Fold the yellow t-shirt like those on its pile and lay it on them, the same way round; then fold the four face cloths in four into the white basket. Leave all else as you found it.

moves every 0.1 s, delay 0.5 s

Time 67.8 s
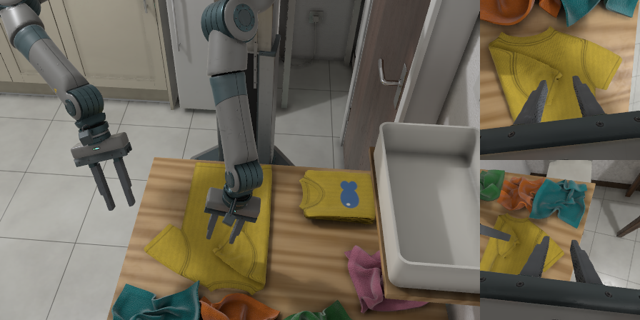C547 R428740437523587456403524496042e364651531 L488772434476597502403476508050e498644491

R487487526514506505500
R489488524513505504500
R491488521511504504500
R493489518509503503500
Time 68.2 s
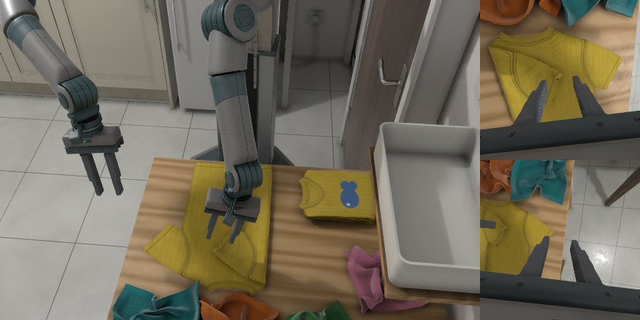C547 R419738447511596474402515512042e364644529 L488772434476597502403476508050e498644491

R495491514507502503500
R497492511505502502500
R498494508504502501500
R500496505502501501500
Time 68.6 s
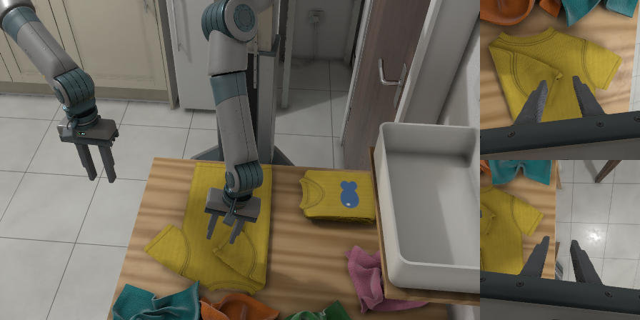C547 R414734455504599489403506521042e364639528 L488772434476597502403476508050e498644491

hold
hold
hold
hold
